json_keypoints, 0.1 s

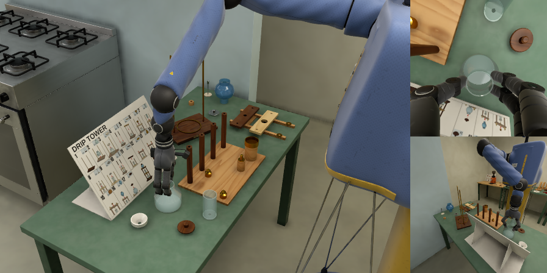R 686 188 95, 0 0 -100, -28 96 0, 43, tips 0 -33 176, 15 33 178, -15 32 178. Base. Camera 11 1191 1136, 38 -73 -57, -89 -46 0
{"arm": {"points": [686.6, 187.7, 214.5, 695.0, 157.3, 94.5, 677.0, 217.8, 94.5], "thumb": [0.0, -33.1, 176.3], "index": [15.2, 32.7, 178.0], "middle": [-15.2, 32.3, 177.9]}, "base": [0.0, 0.0, 0.000]}

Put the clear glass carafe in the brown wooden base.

{"arm": {"points": [688.7, 186.7, 247.3, 695.0, 163.4, 127.3, 681.3, 209.6, 127.3], "thumb": [0.0, -18.9, 172.5], "index": [15.2, 20.9, 175.1], "middle": [-15.2, 21.5, 175.0]}}
